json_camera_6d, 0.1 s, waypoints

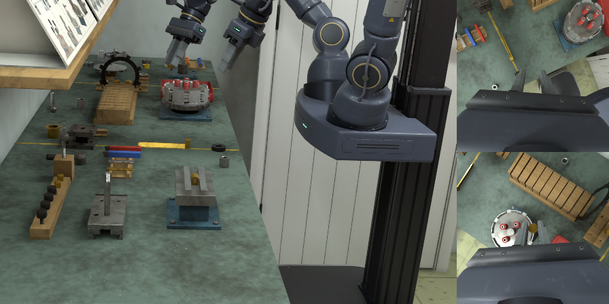R -160 -255 1828, -42 91 -5, -68 -28 67, 20. L -4 -207 1550, -44 77 46, 42 -28 87, 30. Base. Camera 507, 7 -94 -33
{"right": {"position": [-0.160, -0.255, 1.828], "rotation": [-0.597, -0.317, -0.737, -0.683, -0.281, 0.674], "gripper": 0.020}, "left": {"position": [-0.004, -0.207, 1.550], "rotation": [-0.796, -0.572, 0.199, 0.416, -0.277, 0.866], "gripper": 0.030}, "base": [0.000, 0.000, 0.000]}

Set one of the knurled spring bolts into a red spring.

{"right": {"position": [-0.150, -0.247, 1.808], "rotation": [-0.552, -0.302, -0.777, -0.736, -0.261, 0.624], "gripper": 0.000}, "left": {"position": [-0.004, -0.206, 1.550], "rotation": [-0.796, -0.572, 0.199, 0.416, -0.278, 0.866], "gripper": 0.030}, "base": [0.000, 0.000, 0.000]}
